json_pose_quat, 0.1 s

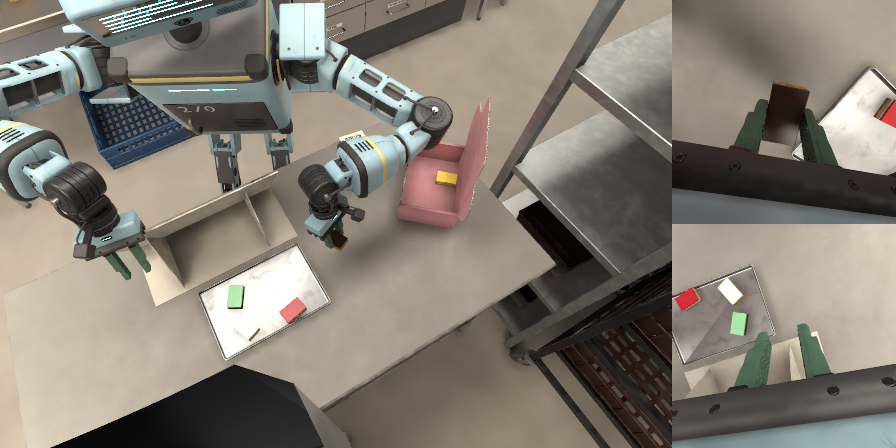R 572 -99 261, 36 15 -92, 39 -92 0, 30. L 425 307 100, 11 14 -98, 81 -59 1, 35. Base. Camera 878 331 1010, -47 -2 -88, 1 100 -2
{"right": {"position": [0.572, -0.099, 0.261], "rotation": [0.039, -0.961, -0.194, -0.194], "gripper": 0.030}, "left": {"position": [0.425, 0.307, 0.100], "rotation": [0.036, -0.888, -0.451, -0.081], "gripper": 0.035}, "base": [0.000, 0.000, 0.000]}

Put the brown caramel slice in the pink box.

{"left": {"position": [0.391, 0.362, 0.111], "rotation": [0.038, -0.888, -0.452, -0.079], "gripper": 0.034}}
